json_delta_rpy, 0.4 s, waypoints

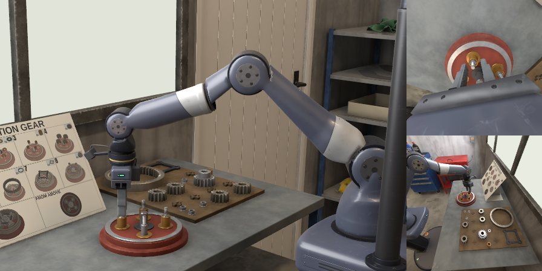R 575 329 82, 0 0 -100, 68 -74 0, 32. Base. Camera -532 1415 673, 60 -76 -25, -78 -62 2

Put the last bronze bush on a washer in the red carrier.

{"arm": {"position": {"x": 15.4, "y": -64.4, "z": 41.9}, "rotation": {"roll": 0.1, "pitch": 0.4, "yaw": -1.2}, "grip": 0.35}, "base": {"forward": 0.0, "left": 0.1, "turn_left": 0.0}}
